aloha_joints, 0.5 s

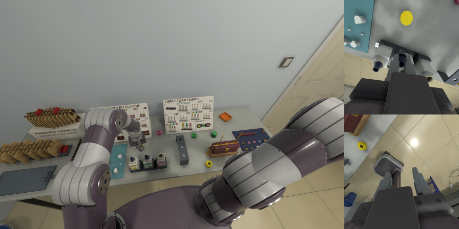R joints 80 7 24 116 0 32 -40, 113 -493 301, 0 0 -100, -64 -76 0, 53. L joints -15 40 27 84 -1 28 20, 469 83 165, 0 1 -100, 8 -100 -1, 16. Torso joints 816. Base. Camera 20 -21 913, 67 -16 -73, -24 -97 0
[-0.255, 0.697, 0.479, 1.469, -0.018, 0.497, 0.353, 0.17, 1.401, 0.124, 0.417, 2.032, -0.001, 0.562, -0.700, 0.56, 0.816, 0.000, 0.000, 0.000]

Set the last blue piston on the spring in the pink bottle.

[-0.529, 0.620, 0.501, 1.542, 0.000, 0.482, 0.612, 0.13, 1.402, 0.123, 0.417, 2.033, 0.000, 0.562, -0.702, 0.56, 0.816, 0.000, 0.000, -0.001]
